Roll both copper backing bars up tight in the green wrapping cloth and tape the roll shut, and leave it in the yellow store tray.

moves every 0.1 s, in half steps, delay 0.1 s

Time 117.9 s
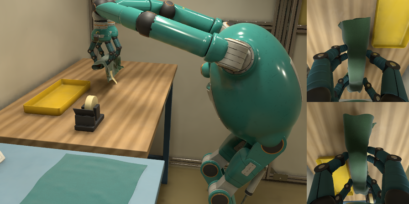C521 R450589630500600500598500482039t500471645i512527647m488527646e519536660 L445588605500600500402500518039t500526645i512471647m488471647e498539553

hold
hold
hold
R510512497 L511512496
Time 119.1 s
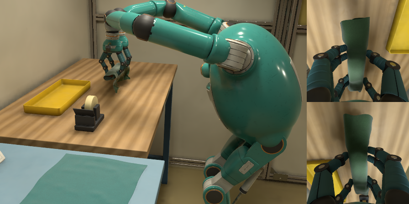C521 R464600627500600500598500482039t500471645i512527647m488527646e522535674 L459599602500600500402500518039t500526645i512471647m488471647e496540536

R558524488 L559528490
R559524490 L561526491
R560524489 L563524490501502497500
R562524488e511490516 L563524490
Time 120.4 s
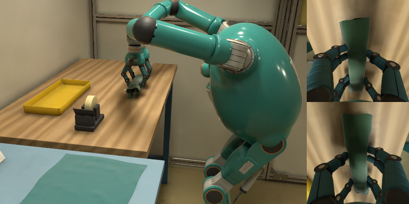C521 R488612623501600500598499482039t500471645i512527647m488528646e527532683 L483611597500600500402500518039t500526645i512470647m488471647e496541525

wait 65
R510508497 L513510499
R524522494 L528522496
R530526492 L534526495
R530520492 L534522495
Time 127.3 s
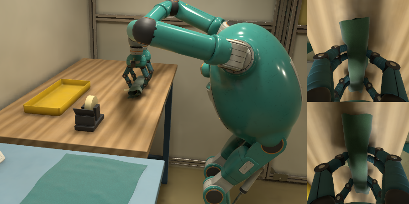C521 R491616622501600500598499482039t500471645i512527647m488528646e526533684 L486615597500600500402500518039t500526645i512470647m488471647e496542524

R528516493 L532518496
R527514494 L530514497
R520510496 L524510498
R516506496 L520506498
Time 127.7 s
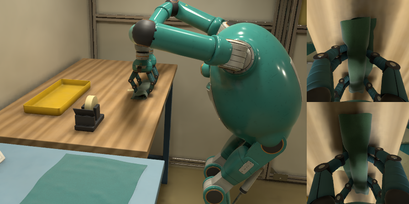C521 R497619621500600500598500482039t500471645i512527647m488528646e527534684 L492618596500600500402500518039t500526645i512470647m488471647e496543523

R507502496498500501500 L511504499
hold
R499500498
hold
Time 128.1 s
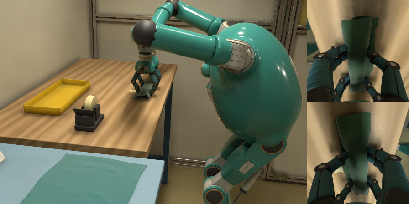C521 R499620621500600500598500482039t500471645i512527647m488528646e527534685 L494619595500600500402500518039t500526645i512471647m488471647e496543523

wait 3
R499502498t500525491 L503506501500500500500t500474490
Rt500517495i500488497m500487497 Lt500483494i500514496m500513496
Rt500503499i500500499m500499500 Lt500499498i500502499m500502499
Rt500494500i500507500m500507500 Lt500508500i500495500m500494500
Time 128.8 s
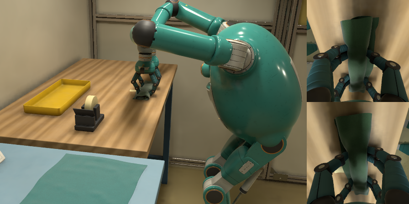C521 R499621621500600499598500482039t500471645i512527647m488527646e527534685 L494619595500600500402500518039t500527645i512471646m488471646e496543523

Rt500493500i500509500m500508500 Lt500509500i500493500m500493500
Rt500492500i500509500m500508500 Lt500509501i500493501m500492501
Rt500496500i500504500m500504500 Lm500496500
Rt500499500m500501500 L497500499t500505500i500499500m500499500
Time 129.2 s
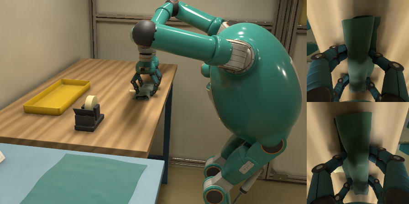C521 R499621621500600499598500482053t500465645i512534646m488534646e527534685 L495620595500600500402500518051t500534645i512466646m488466646e496544523

Lt500504500i500499500
hold
Lt500499500
R500498500 L500498500t500497500
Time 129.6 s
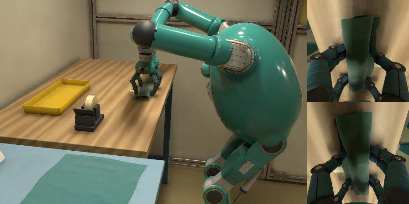C521 R499621621500600500598500482055t500464645i512536646m488535646e527534685 L494620595500600500402500518057t500539645i512465647m488465646e496544523

hold
R498494501e502492495 L500494500
R500484500 L500484500
R500458500 L500458500
R500438500 L500440500e510464494
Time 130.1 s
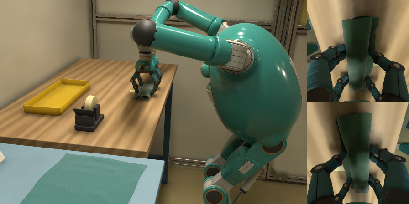C521 R499616621500600500598500482055t500464645i512536646m488535646e528531685 L494615595500600500402500518055t500536645i512465647m488465646e497542522

R500456500 L500456500
hold
hold
hold
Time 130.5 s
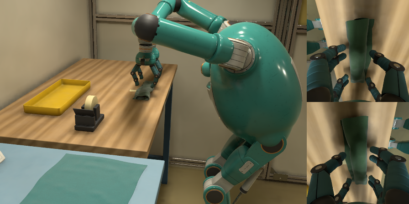C521 R499611621500600500598500482055t500464645i512536646m488535646e529528685 L495610595500600500402500518055t500536645i512465647m488465646e498538522

hold
hold
hold
R497500499
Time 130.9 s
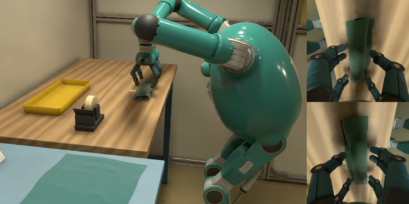C521 R499611621500600500598500482055t500464645i512536646m488535646e529528685 L495610595500600500402500518055t500536645i512465647m488465646e498538522

hold
hold
R500498504t500499500i500501500m500501500 L497500504501502502500t500499500i500501500
R499494519t500497500i500503500m500503500 L487498514500510504500t500491500i500509500m500509500
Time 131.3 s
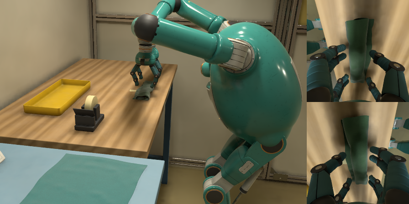C521 R499611621500600500598500482055t500464645i512536646m488535646e529528685 L494610595500600500402500518055t500536645i512465647m488465646e498538522

R499490535 L478496526499520507500t500488500i500512500m500512500
R498490542i500502500 L475496532499526510500t500488500i500512500m500512500
R499490544 L474496535500526512500t500488500i500512500m500512500
R499488544 L473496533501526511500t500489500i500512500m500511500
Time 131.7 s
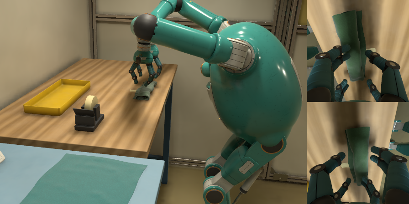C521 R499609628500600499598500482060t500461645i512538646m488538646e532528690 L490609601494600500406495533032t500525646i512476647m488476646e497539526

R498488542 L472494532501526511500t500496499i500503499m500502500
R498488542 L474496531500526512500t500489496i500509497m500508498
R499490539 L475496530499524510500t500498500i500501500m500501500
R498494526 L486498519499516507500t500491497i500507498m500507498
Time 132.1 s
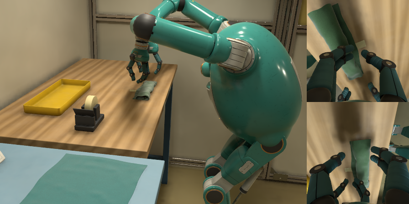C521 R499606637500600499598500482060t500461645i512538646m488538646e537528697 L484608608487599502414488550013t500514644i512485645m488484646e496539532

L495500507t500502502i500500501m500501501
Lt500497499i500502499m500503499
Lt500492497i500506498m500507498
L496502500t500503501i500499501m500500501
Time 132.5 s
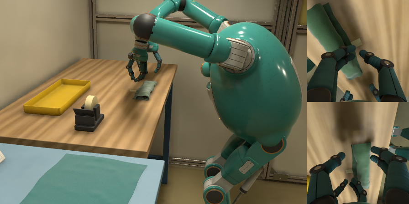C521 R498606639500600499598500482060t500461645i512538646m488538646e539528699 L483608609485599502417486554007t500512644i512487645m488487645e496539534

L475512496
L454524491m500496502
R500500500 L458538491
L476546495
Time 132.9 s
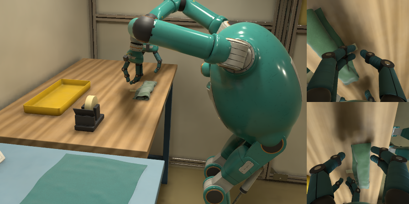C521 R498606639500600499598500482060t500461645i512538646m488538646e539528699 L476613608485599502417486554011t500515645i512487646m488487646e495543534

L492540498
L498530501
L500516500
hold
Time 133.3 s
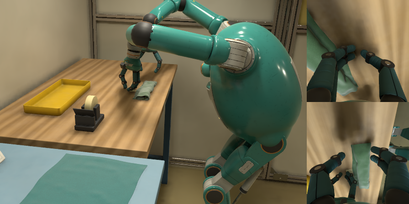C521 R499606639500600499598500482060t500461645i512538646m488538646e539528699 L475619608485599502417486554011t500515645i512487646m488487646e494546534

hold
L504488500500500496500
L508472498500500491500
L511464499498500488500
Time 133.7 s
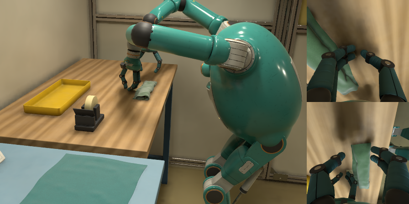C521 R498606639500600499598500482060t500461645i512538646m488538646e539528699 L475618608487599503417488554011t500515645i512487646m488487646e494546534

L512468498497500486500
L509480500497500490500
L502492499
hold
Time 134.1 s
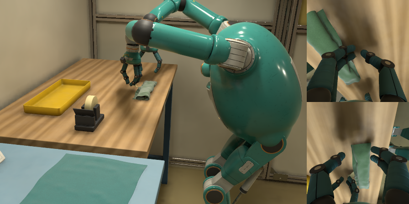C521 R499606639500600499598500482060t500461645i512538646m488538646e539528699 L478612608495600501416495554011t500515645i512487646m488486646e495544534

hold
L511492499498500485500
L523484496495500471500
L529486495494500464500
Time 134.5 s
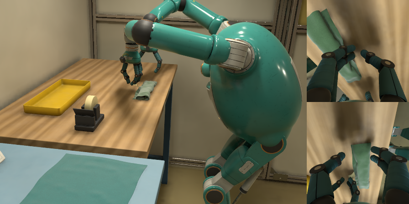C521 R499606639500600499598500482060t500461645i512538646m488538646e539528699 L479611607502600500416502554011t500515645i512487646m488486646e495544535

L532492496494500464500
L532500496495500471500
L531508494496500477500e496512509
L529512495497500483500e497506504
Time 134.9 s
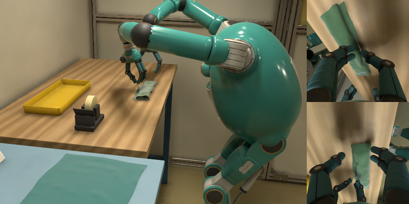C521 R498606639500600499598500482060t500461645i512538646m488538646e539529699 L487610606527596495420525554011t500515645i512487646m488486646e494548538

Re501494497 L527512494497500490500e497504499
R500496500501500502500 L523508496500500496500e499506494
L525512495e499508489
L523510496e500502491
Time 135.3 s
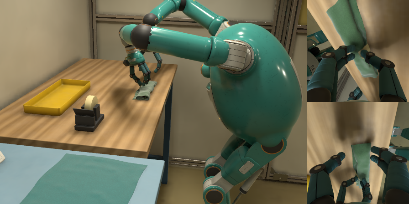C521 R499606639500600500598500482060t500461645i512538646m488538646e539528699 L493612605532595494421530554011t500515645i512487646m488486646e494549536

L521506497
L519504496
L519504496
L514506497
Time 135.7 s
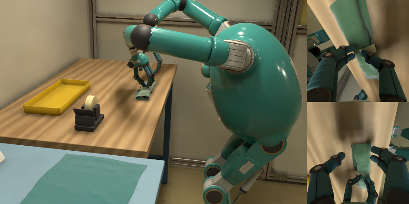C521 R499606639500600500598500482060t500461645i512538646m488538646e539528699 L497613604531595495421529554011t500515645i512487646m488486646e494549535

L510508497
L504506500
hold
Lt500501501
hold
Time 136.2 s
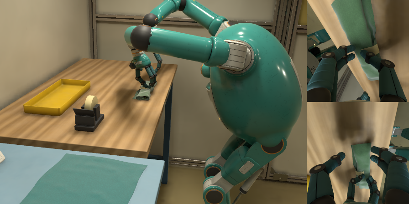C521 R499606639500600500598500482060t500461645i512538646m488538646e539528699 L498614604531595495421529554011t500514645i512487646m488486646e494549534

hold
L502504499
Lt500502501
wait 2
L501496502t500503501
L499488503
L494490506t500502501
R500500500 L490496506t500499500
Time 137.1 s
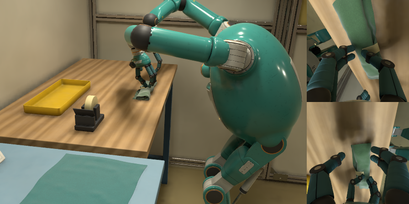C521 R499606639500600500598500482060t500461645i512538646m488538646e539528699 L498613604531595495421529554013t500516646i512487646m488486646e494549535

L491504505
L497510502
L500512500
L500508500
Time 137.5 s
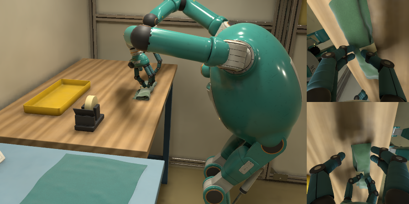C521 R499606639500600500598500482060t500461645i512538646m488538646e539528699 L497614605532595495421530554012t500515646i512487646m488486646e494549536

L500506500
hold
L501504497
Lt500503500
Lt500503501
Lt500504501
L499502498
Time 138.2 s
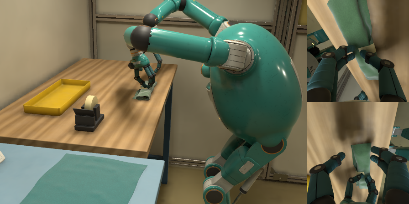C521 R499606639500600500598500482060t500461645i512538646m488538646e539528699 L497614605531595495421529554010t500513645i512487646m488486646e494550536

L499494498
L497486499t500504502
L494488501
L488496502t500499500
L492506502
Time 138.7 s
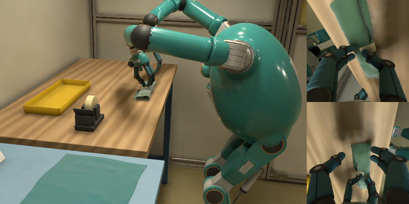C521 R499606639500600500598500482060t500461645i512538646m488538646e539528699 L496613605532595495421529554014t500517646i512487646m488486646e494549536

L497512502
L500512500
L500508500
hold
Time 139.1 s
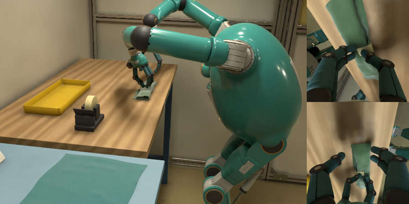C521 R499606639500600500598500482060t500461645i512538646m488538646e539528699 L495614606532595495421529554012t500515645i512487646m488486646e494550536

hold
L502496499t500505500i500495500m500495500
L502488499t500516500i500487500m500487500
L500484500498496501500t500524500i500479500m500479500
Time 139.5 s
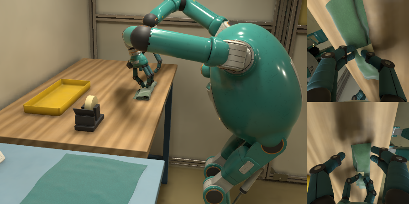C521 R499606639500600500598500482060t500461645i512538646m488538646e539528699 L495614606532595495421529554015t500517645i512485646m488484647e494550536

L500486500498492505500t500526500i500475500m500475500
L501490502500490509500t500517500i500481500
L501494502501488511500
L503498501500486512500
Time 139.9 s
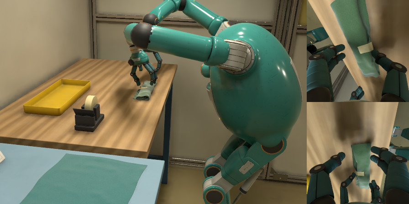C521 R499606639500600500598500482060t500461645i512538646m488538646e539528699 L495611606527596496417526549066t500543646i512460647m488460647e494547536

L503498501500486512500
L501498502500486512500
L501498502500486512500
L503498501500488512500
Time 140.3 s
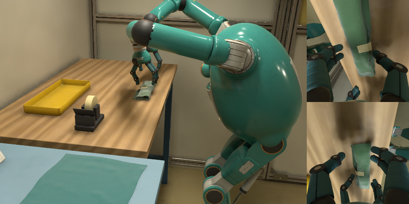C521 R499606639500600500598500482060t500461645i512538646m488538646e539528699 L495611606518598498409517538069t500544645i512458646m488458647e495544534

L503498501500488512500
L501498502500486512500
L501498502500486512500
L501498502501486511500
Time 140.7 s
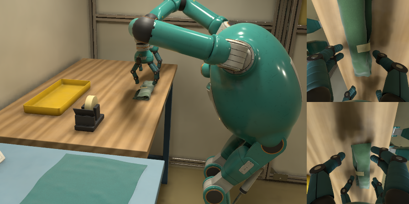C521 R499606639500600500598500482060t500461645i512538646m488538646e539528699 L495610606510599499405510530069t500544645i512458646m488458647e495542533

L503498501501486511500
L503496501500486512500
L502500503499488510500e507480508
L501516502499492507500
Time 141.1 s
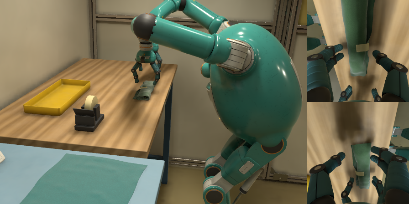C521 R499606639500600500598500482060t500461645i512538646m488538646e539528699 L496610607502600500402502520069t500544645i512458646m488458647e496539533

L500530500
L500536500
L500532500
L502526499
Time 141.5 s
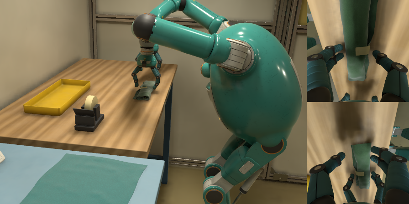C521 R499606639500600500598500482060t500461645i512538646m488538646e539528699 L496616607500600500402500518069t500544645i512458646m488458647e496540534

L502520499
L500512500
hold
hold
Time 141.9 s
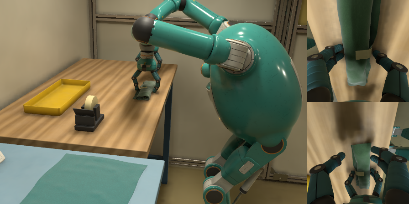C521 R499606639500600500598500482060t500461645i512538646m488538646e539528699 L496620607500600500402500518069t500544645i512458646m488458647e495542535

hold
Lt500495500i500505500m500505500
hold
L502500499t500495500i500505500m500505500
Lt500495500i500505500m500505500
Lt500495500i500505500m500505500
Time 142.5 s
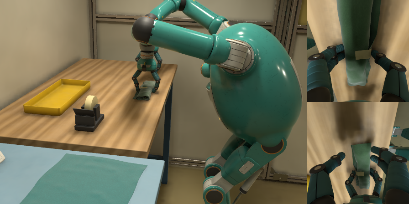C521 R499606639500600500598500482060t500461645i512538646m488538646e539528699 L496620607500600500402500518061t500540646i512462646m488462647e495542534

Lt500495500i500505500m500505500
Lt500495500i500505500m500505500
Lt500495500i500505500m500505500
Lt500495500i500505500m500505500
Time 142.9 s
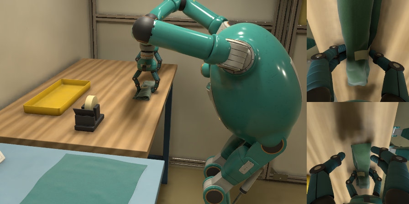C521 R499606639500600500598500482060t500461645i512538646m488538646e539528699 L496619607500600500402500518051t500535646i512467647m488467647e495542534

Lt500495500i500505500m500505500
Lt500495500i500505500m500505500
Lt500495500i500505500m500505500
L498502501t500494500i500505500m500506500
Lt500497500i500505500
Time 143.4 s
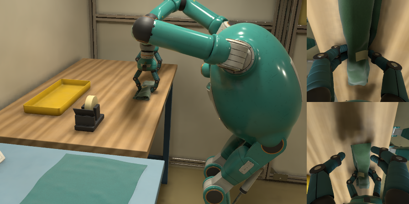C521 R499606639500600500598500482060t500461645i512538646m488538646e539528699 L496619607500600500402500518043t500530646i512471647m488470647e495542534

Lt500499500i500506500
Lt500499499m500501499
Li500507499
Li500503499
Lt500494498i500505498m500505499
Lt500490498i500508498m500508499
Lt500487497i500511497m500511498
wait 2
L500502500
hold
L500500500
L503500501
hold
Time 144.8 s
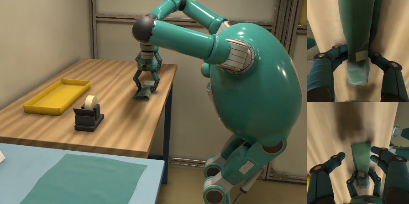C521 R499606639500600500598500482060t500461645i512538646m488538646e539528699 L496619607500600500402500518041t500530645i512472647m488473646e495542534

hold
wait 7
Rt500492500i500509500m500508500 Lt500490498i500508499m500506499
Rt500491500m500509500 Lt500501500i500497500m500496500
Lt500513500i500485500m500484500
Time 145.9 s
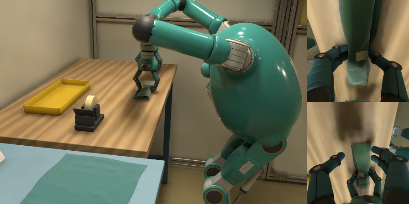C521 R499606639500600500598500482067t500457645i512541647m488541646e539528699 L496619607499600500402499518041t500530645i512472647m488473646e495542534

Rm500504500 Lt500517500i500481500m500480500
Lt500518500i500483500
Lt500509500
Li500497500m500497500
